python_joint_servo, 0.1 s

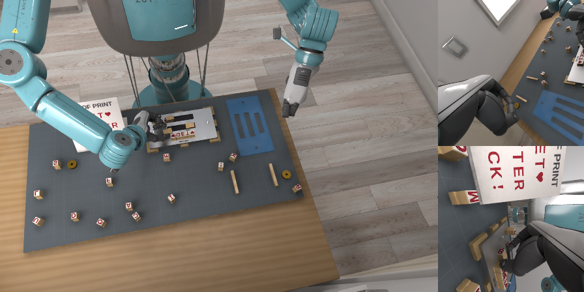R joints 75 24 -92 70 127 -84 -163, 413 -52 55, -7 66 -75, -100 -10 0, 12, tips 15 28 124, 15 65 125, 7 43 74. L joints 33 37 -7 121 49 -95 5, 482 270 185, 0 0 -100, -91 42 0, 0, tips 17 -42 106, 19 -54 107, 7 -44 68. Torso joints 294. Base. Camera 868 -30 876, -41 14 -90, 22 97 5
right.servo_j([1.310, 0.424, -1.597, 1.219, 2.218, -1.474, -2.847])
right.gripper.move(0.012)
right.move_thumb(0.015, 0.028, 0.124)
right.move_index(0.015, 0.065, 0.125)
right.move_middle(0.007, 0.043, 0.074)
left.servo_j([0.572, 0.654, -0.116, 2.105, 0.864, -1.667, 0.084])
left.gripper.move(0.000)
left.move_thumb(0.017, -0.042, 0.106)
left.move_index(0.019, -0.054, 0.107)
left.move_middle(0.007, -0.044, 0.068)
torso.move(0.294)
base.move(0.000, 0.000, 0.000)

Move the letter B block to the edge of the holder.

right.servo_j([1.301, 0.419, -1.598, 1.207, 2.212, -1.471, -2.855])
right.move_middle(0.006, 0.043, 0.074)
left.move_thumb(0.018, -0.043, 0.106)
left.move_index(0.019, -0.052, 0.106)
left.move_middle(0.006, -0.044, 0.067)
